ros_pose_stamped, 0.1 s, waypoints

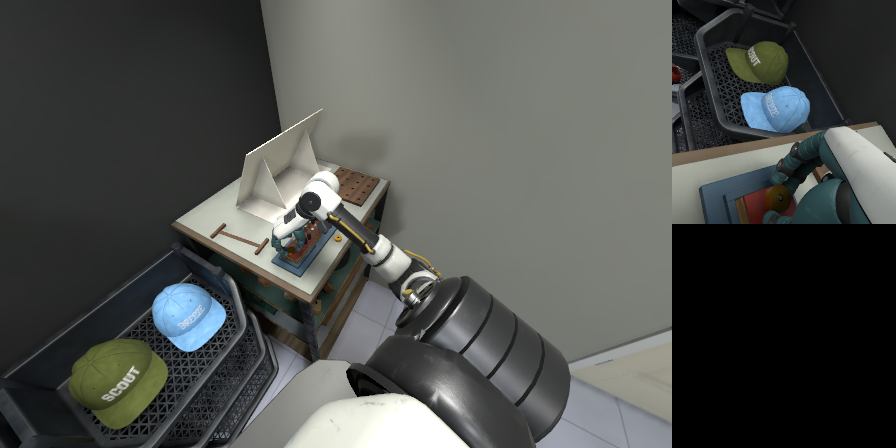R 440 -280 68, 0 0 -100, 53 85 0, 21, tips 15 29 124, 24 65 125, 6 65 126, -10 40 66, -21 39 59. Base. Head -46 45. Camera 63 -72 603, 48 -50 -72, -72 -70 1
pose: {position: {x: 0.4401, y: -0.2797, z: 0.0683}, orientation: {x: 0.275, y: 0.961, z: -0.002, w: 0.001}}
gripper: {position: 0.0214}
thumb: {thumb_x: 0.0151, thumb_y: 0.0287, thumb_z: 0.1244}
index: {index_x: 0.0238, index_y: 0.0653, index_z: 0.1253}
middle: {middle_x: 0.0063, middle_y: 0.0650, middle_z: 0.1256}
ring: {ring_x: -0.0098, ring_y: 0.0401, ring_z: 0.0656}
little: {little_x: -0.0214, little_y: 0.0394, little_z: 0.0592}
base: {forward: 0.0000, left: 0.0000, turn_left: 0.000}
head: {pan: -0.800, tilt: 0.779}

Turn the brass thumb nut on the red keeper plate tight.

pose: {position: {x: 0.4402, y: -0.2796, z: 0.0684}, orientation: {x: 0.283, y: 0.959, z: -0.001, w: 0.002}}
gripper: {position: 0.0041}
thumb: {thumb_x: 0.0150, thumb_y: 0.0318, thumb_z: 0.1244}
index: {index_x: 0.0238, index_y: 0.0631, index_z: 0.1252}
middle: {middle_x: 0.0063, middle_y: 0.0622, middle_z: 0.1255}
ring: {ring_x: -0.0103, ring_y: 0.0398, ring_z: 0.0654}
little: {little_x: -0.0209, little_y: 0.0394, little_z: 0.0590}
base: {forward: 0.0000, left: -0.0001, turn_left: 0.000}
head: {pan: -0.783, tilt: 0.781}
